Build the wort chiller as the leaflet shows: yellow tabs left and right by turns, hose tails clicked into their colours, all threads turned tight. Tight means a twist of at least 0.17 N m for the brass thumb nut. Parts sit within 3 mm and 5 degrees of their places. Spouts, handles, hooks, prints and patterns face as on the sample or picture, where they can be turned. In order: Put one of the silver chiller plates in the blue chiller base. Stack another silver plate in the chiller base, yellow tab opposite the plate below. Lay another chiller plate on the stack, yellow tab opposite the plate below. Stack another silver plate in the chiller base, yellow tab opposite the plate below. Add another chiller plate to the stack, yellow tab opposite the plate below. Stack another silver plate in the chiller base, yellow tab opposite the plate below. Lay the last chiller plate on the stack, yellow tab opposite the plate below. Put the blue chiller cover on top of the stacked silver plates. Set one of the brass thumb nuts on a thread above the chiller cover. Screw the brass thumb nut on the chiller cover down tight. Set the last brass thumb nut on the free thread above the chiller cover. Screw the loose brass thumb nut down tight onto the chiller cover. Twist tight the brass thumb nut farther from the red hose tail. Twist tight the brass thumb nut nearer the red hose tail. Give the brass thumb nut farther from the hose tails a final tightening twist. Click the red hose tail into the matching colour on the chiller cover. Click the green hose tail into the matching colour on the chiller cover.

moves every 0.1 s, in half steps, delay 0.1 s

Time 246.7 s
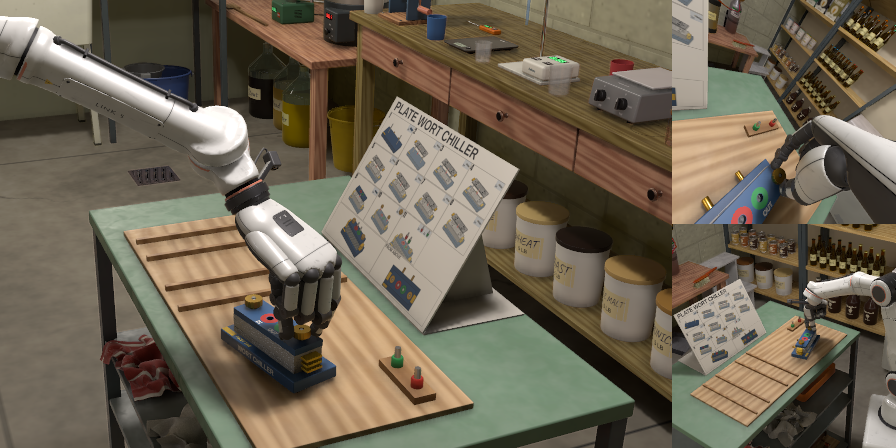C524 R493678563500600500584500447000t505552677i537581678m509563599r486558589l469558580e368574562

Rt513507498i494491496
Rt513508498i493491496
Rt514509497i493490496
Rt514511497i493489496
Rt513512496i494488495
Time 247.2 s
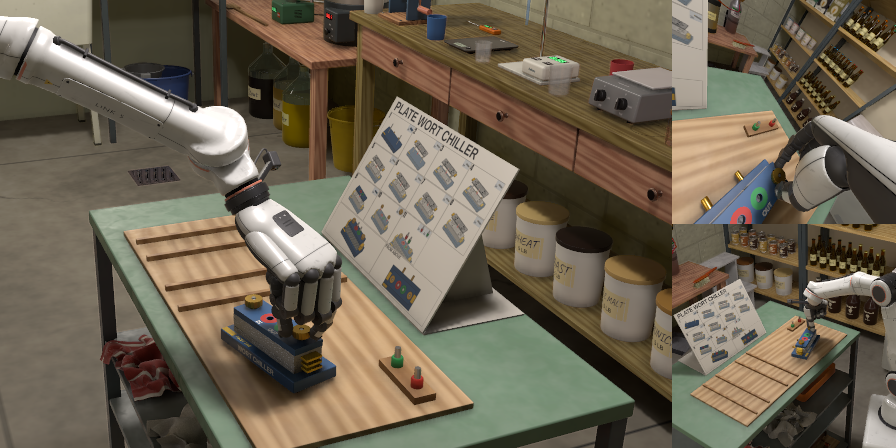C524 R493678563500600500584500446008t514546677i529586679m509563599r486558589l469558580e368574562

Rt511514496i495487496
Rt509514496i498487496
Rt502498500i498502500
Rt501496499i500505499
Rt498496499i501504499
